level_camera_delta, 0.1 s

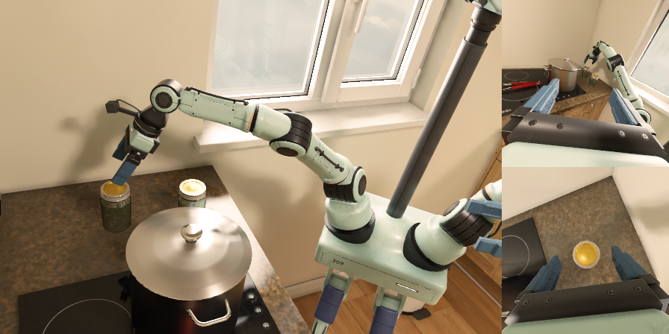R -239 629 843, -49 87 -11, -23 0 97, 94. L 499 482 586, -97 7 25, 24 -7 97, 94. Camera 811, 8 57 82, 99 -13 0

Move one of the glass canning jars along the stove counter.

R498509500500500500500 L500500500
